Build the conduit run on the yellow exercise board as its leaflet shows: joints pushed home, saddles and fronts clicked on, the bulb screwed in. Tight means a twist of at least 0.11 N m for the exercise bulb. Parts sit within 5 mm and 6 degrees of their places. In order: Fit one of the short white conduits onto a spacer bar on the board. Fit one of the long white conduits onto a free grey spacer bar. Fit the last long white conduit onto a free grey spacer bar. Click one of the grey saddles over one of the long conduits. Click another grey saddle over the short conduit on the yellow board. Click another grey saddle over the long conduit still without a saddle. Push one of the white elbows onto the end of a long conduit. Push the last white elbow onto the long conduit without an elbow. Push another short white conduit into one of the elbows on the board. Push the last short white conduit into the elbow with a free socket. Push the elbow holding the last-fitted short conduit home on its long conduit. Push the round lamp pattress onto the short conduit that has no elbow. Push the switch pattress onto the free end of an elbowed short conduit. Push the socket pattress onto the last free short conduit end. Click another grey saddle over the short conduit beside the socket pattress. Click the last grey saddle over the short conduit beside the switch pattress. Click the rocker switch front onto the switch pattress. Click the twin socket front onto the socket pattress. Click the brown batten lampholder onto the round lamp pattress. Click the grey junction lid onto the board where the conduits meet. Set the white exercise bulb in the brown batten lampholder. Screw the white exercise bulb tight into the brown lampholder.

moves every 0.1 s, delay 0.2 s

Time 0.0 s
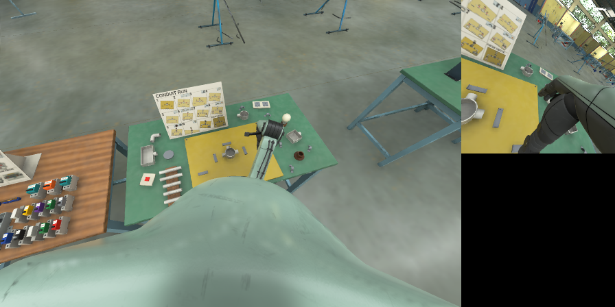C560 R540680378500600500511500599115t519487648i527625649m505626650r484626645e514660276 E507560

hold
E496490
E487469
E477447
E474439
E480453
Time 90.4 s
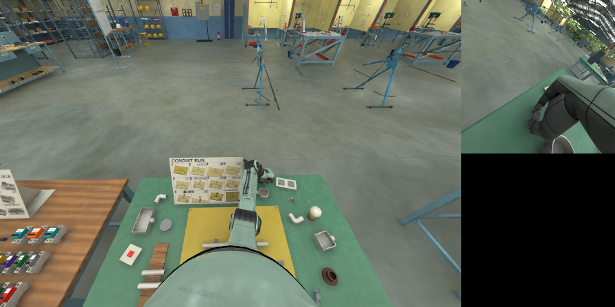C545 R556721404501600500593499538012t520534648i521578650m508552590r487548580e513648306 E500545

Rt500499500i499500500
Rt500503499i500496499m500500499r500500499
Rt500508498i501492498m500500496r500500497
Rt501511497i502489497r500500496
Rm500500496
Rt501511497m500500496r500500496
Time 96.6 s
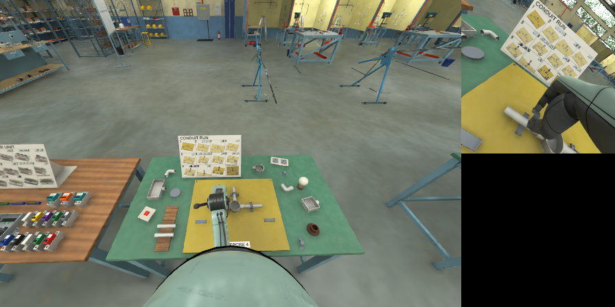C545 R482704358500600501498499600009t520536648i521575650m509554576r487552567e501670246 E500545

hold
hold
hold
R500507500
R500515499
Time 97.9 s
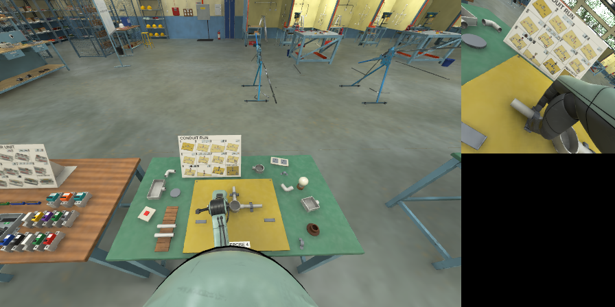C545 R482717358500600501498499600010t520536648i521575650m509554576r487552567e501670243 E500545

hold
R500502500t501508498i501494498
R500501500t500503500i500498500
R500500500t500499500i500501500
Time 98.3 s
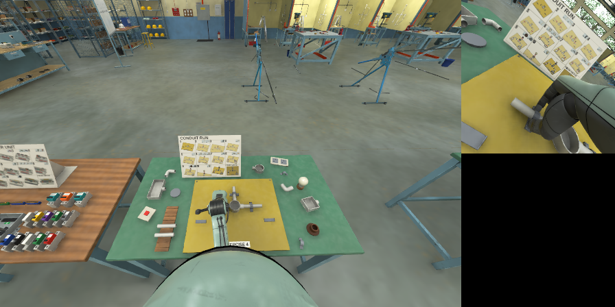C545 R482717358501600501498499600010t520535648i521574649m509554576r487552567e501670243 E500545

hold
R500500500t500499500i500501500
R501497500t500499500i500501500
R501489500t500497500i499503500
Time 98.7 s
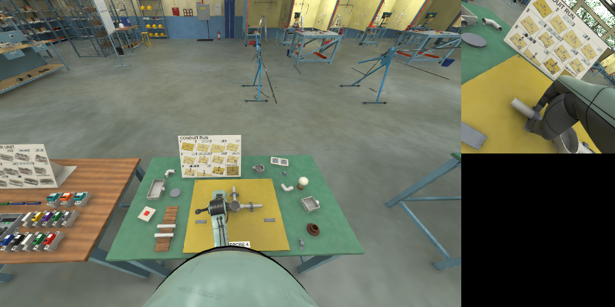C545 R482717358501600501498499600012t520534648i521576650m509554576r487552567e501670243 E500545

R500479500t500494500i499507500m500499503r500498504
R497467501500501500500i499507500m500499504r500497507
R491460502500502500500i499505500m500498509r500497508
R473468505500502500500m499498509r500498507
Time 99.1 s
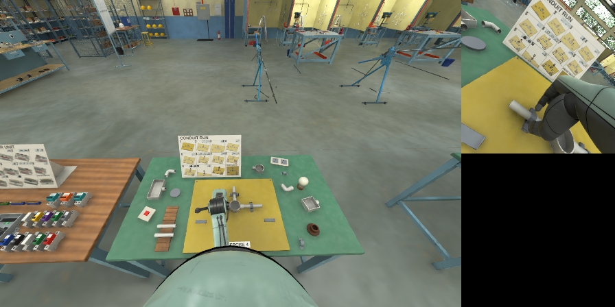C545 R482710358501600501498499600018t520530648i520581650m509554577r487551569e501670244 E500545

R455482509499502500500i500501500m499500507r500499505
R447493511499502500500m499501504r500500504
R446499511499502501500m500501503
R446501510500502501500
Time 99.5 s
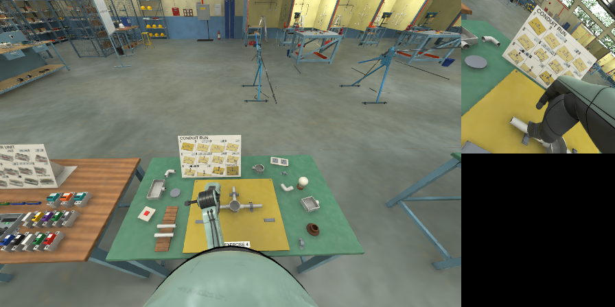C545 R468698360501600501501499600022t520528648i520585650m508552587r487548578e497669254 E500545

R446501510500502501500
R446502510500502501500
R446503510500502501500
R447503511
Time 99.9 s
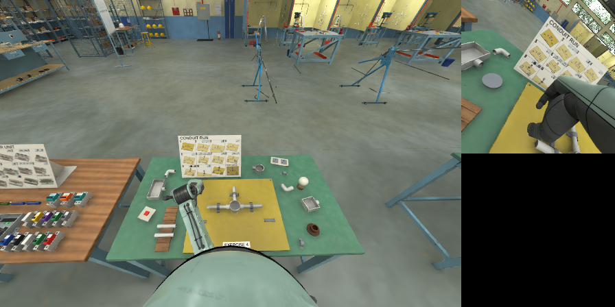C545 R444699365501600500505500600022t520527648i520585650m508552589r487548579e487667265 E500545

R447503511500501501500
R447503510500502501500
R447502509500502501500
R449502509500502501500
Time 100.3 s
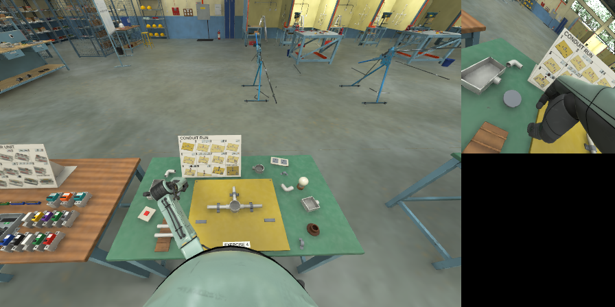C545 R420701369501600500508500600022t520527648i520585650m508552589r487548579e474661275 E500545

R453502509
R464501507501501501500
R477500505
R490500502
